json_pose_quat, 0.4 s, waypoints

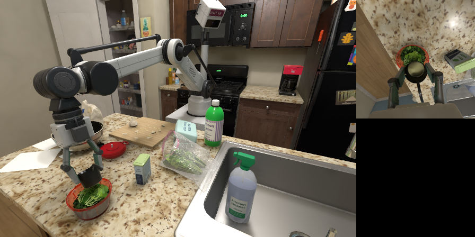R 29 -887 1033, 16 -2 -99, 14 99 0, 53. Base. Camera 431 -1103 1344, -43 82 -37, 89 46 -1
{"arm": {"position": [0.029, -0.887, 1.033], "rotation": [0.079, 0.072, 0.994, -0.004], "gripper": 0.053}, "base": [0.000, 0.000, 0.000]}

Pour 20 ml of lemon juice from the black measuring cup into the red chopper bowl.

{"arm": {"position": [0.036, -0.898, 1.031], "rotation": [0.104, 0.081, 0.991, -0.008], "gripper": 0.047}}
